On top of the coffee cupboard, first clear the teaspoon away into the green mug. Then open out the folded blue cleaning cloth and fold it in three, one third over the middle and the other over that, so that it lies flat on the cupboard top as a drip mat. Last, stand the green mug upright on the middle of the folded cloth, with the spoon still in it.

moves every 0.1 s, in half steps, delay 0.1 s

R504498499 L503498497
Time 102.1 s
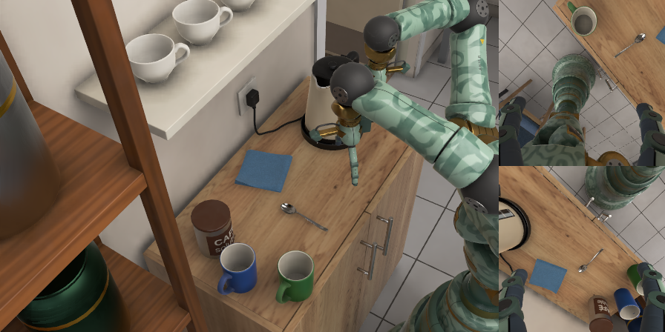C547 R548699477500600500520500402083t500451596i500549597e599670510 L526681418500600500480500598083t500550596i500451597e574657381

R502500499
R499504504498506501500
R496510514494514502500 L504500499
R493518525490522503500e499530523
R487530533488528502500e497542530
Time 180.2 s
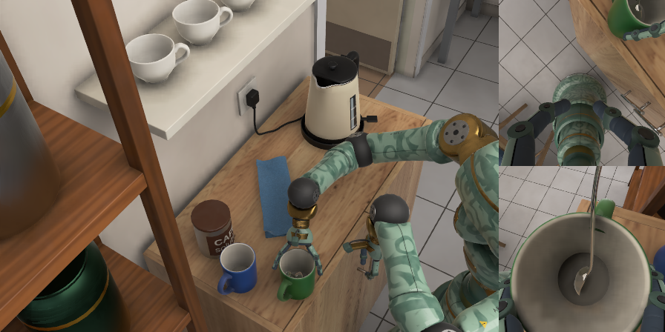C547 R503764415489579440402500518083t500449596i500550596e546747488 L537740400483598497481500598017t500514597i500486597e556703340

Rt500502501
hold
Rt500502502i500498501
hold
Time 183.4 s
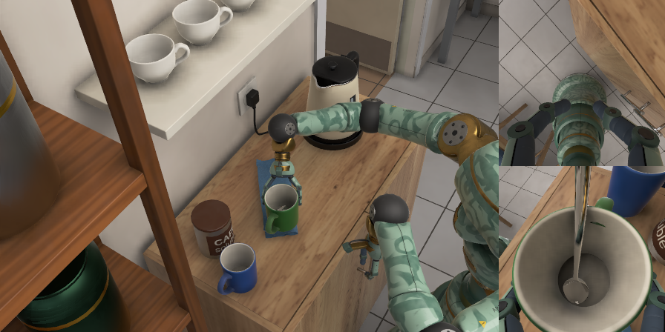C547 R496754460496579438400500506071t500460597i500541598e556734508 L537740401483598497481500598017t500514597i500486597e556703340

R490510585502490499500
R490508576500492500500
R492506563500494500500
R496504543500494500500
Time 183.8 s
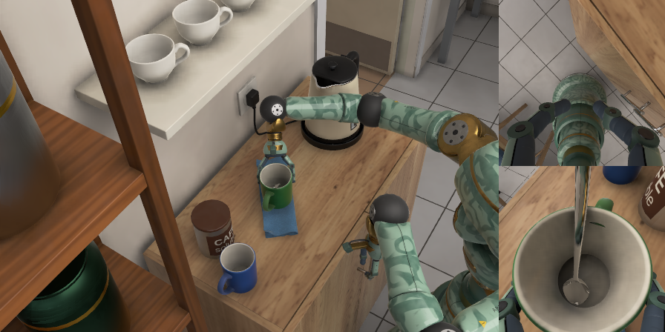C547 R493757477500579438400500500071t500460597i500541598e555733509 L537741401483598497481500598017t500514597i500486597e556703340

R501500518
hold
hold
hold
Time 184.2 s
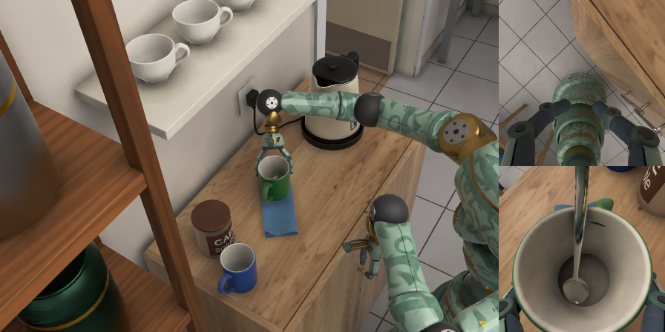C547 R492758482502578438400500497071t500460597i500541598e554732508 L537741401483598497481500598017t500514597i500486597e556703340

hold
R503510503
R504522505
R506522505
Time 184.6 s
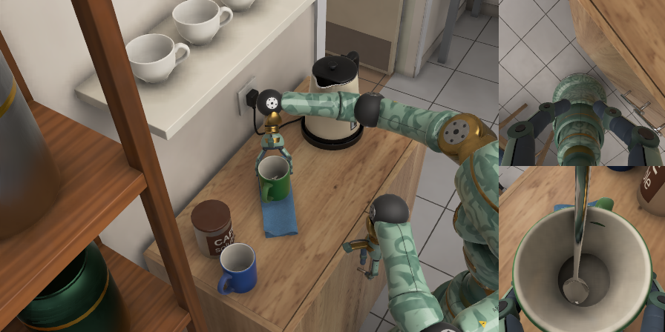C547 R492760483502578438400500497071t500460597i500541598e555733508 L537741401483598497481500598017t500514597i500486597e556703340

R504516501
R504506499
hold
hold
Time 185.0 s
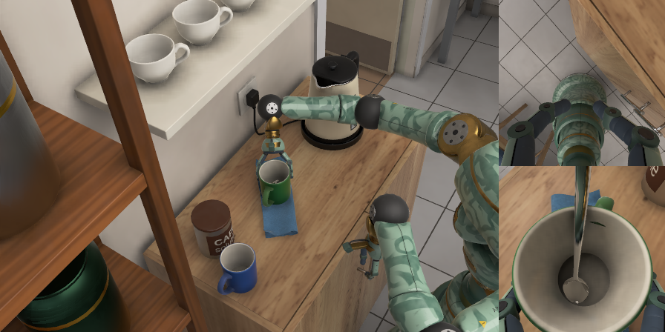C547 R492763483502578438400500497071t500460597i500541598e555734508 L537741401483598497481500598017t500514597i500486597e556703340

R501500498t500526499i500460495
Rt500509501i500486502
Rt500499500i500501500
R504498499t500497500i500503500
Rt500496500i500503500
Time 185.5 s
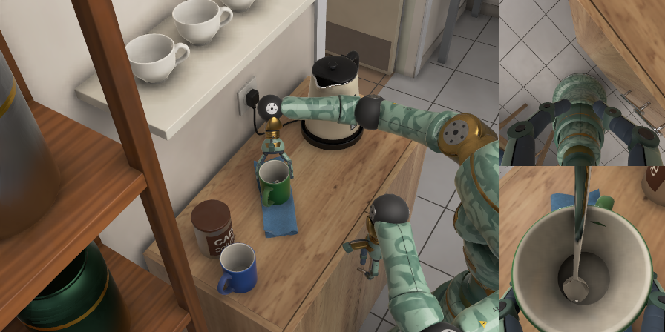C547 R492763483502578438400500497075t500457597i500543598e555734508 L537741401483598497481500598017t500514597i500486597e556703340

Rt500493500i500504500
Rt500493499i500504500
hold
R504496499t500498499i500501500
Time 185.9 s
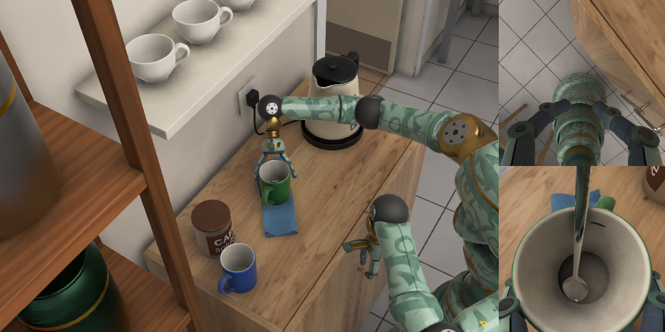C547 R492763484502578438400500497083t500448596i500549597e555734508 L537741401483598497481500598017t500514597i500486597e556703340

R504484505t500500499
R503470511t500501500i500499500
R502452520502502501500t500502501
R501436525t500502501
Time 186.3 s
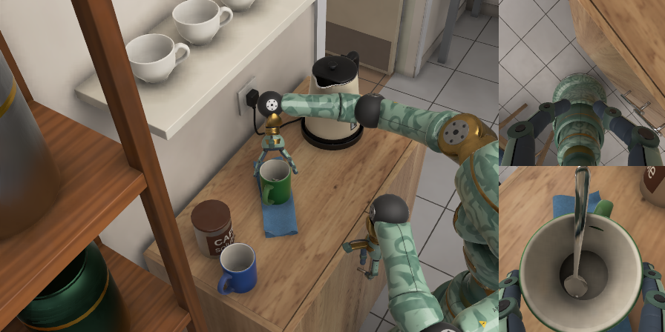C547 R492760485502578438400500497083t500448595i500549597e555733508 L537741401483598497481500598017t500514597i500486597e556703340

R503420524502506501500
R505410524504508501500
R504418520504508499500
R502436514502506499500
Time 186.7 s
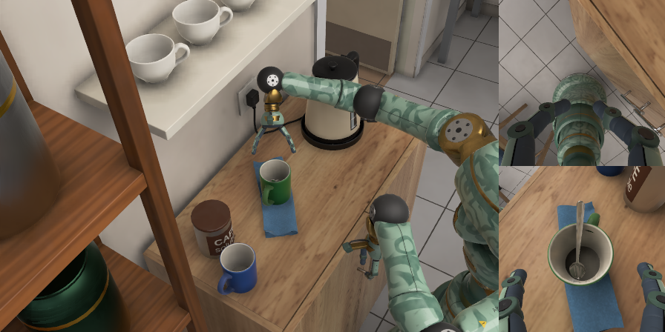C547 R492742491499580440400500502083t500450596i500549597e553724509 L537741401483598497481500598017t500514597i500486597e556703340

R504464507502504499500
R504486501
hold
hold
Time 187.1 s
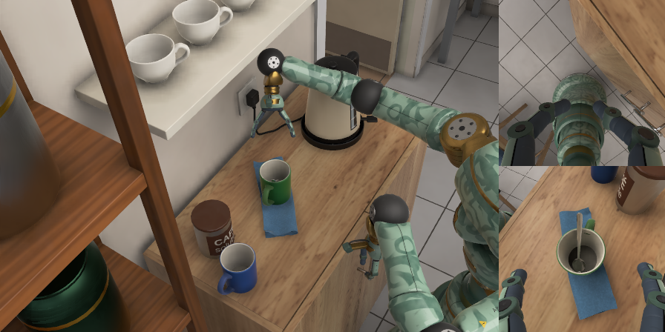C547 R492735493498581441400500505083t500450596i500549597e552722509 L537741401483598497481500598017t500514597i500486597e556703340

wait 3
R503500497
hold
R503498497
hold
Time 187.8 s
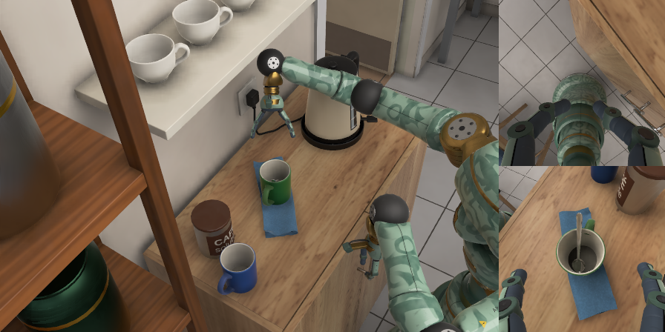C547 R492736493498581441400500505083t500450596i500549597e552723509 L537741401483598497481500598017t500514597i500486597e556703340

hold
hold
hold
hold
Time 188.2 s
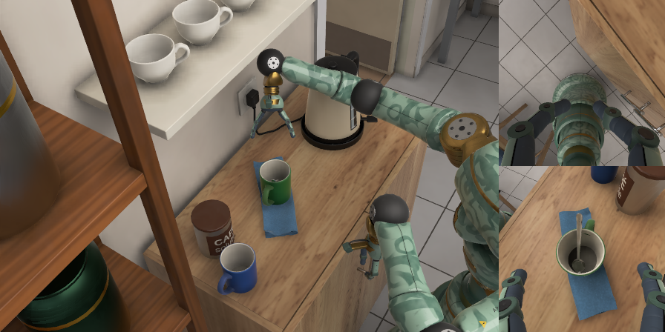C547 R492735493498581441400500505083t500450596i500549597e552723509 L537741401483598497481500598017t500514597i500486597e556703340

hold
hold
hold
hold
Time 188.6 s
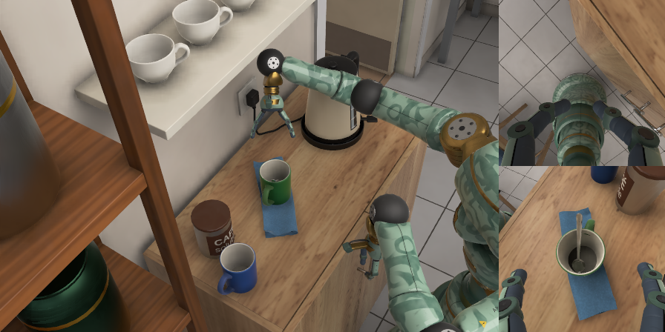C547 R492735493498581441400500505083t500450596i500549597e552723509 L537741401483598497481500598017t500514597i500486597e556703340

done
